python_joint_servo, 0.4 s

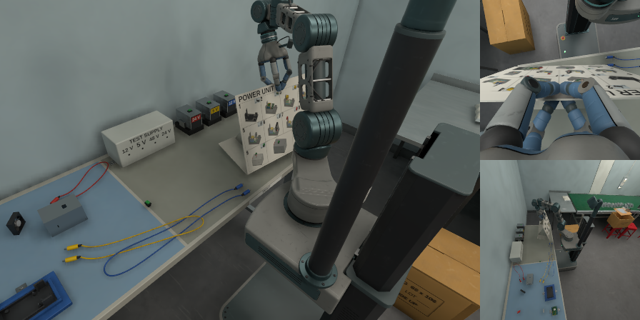R joints 53 -25 17 80 -26 110 -38, 409 -271 309, -43 6 -90, 73 61 -31, 4, tips 0 -11 156, 11 0 157, 0 12 157, -13 0 156. Torso joints 590. Base. Camera -137 555 735, 51 -59 -63, -73 -68 5
arm.servo_j([0.922, -0.434, 0.297, 1.395, -0.456, 1.912, -0.662])
arm.gripper.move(0.004)
arm.move_thumb(0.000, -0.011, 0.156)
arm.move_index(0.011, 0.000, 0.157)
arm.move_middle(0.000, 0.012, 0.157)
arm.move_ring(-0.013, 0.000, 0.156)
torso.move(0.590)
base.move(0.000, 0.000, 0.000)

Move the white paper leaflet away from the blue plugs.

arm.servo_j([1.021, -0.405, 0.439, 1.269, -0.620, 1.911, -0.594])
arm.gripper.move(0.000)
arm.move_thumb(0.000, 0.000, 0.149)
arm.move_index(-0.013, 0.001, 0.142)
arm.move_middle(0.001, -0.010, 0.143)
arm.move_ring(0.002, 0.001, 0.148)
base.move(0.000, 0.000, -0.001)
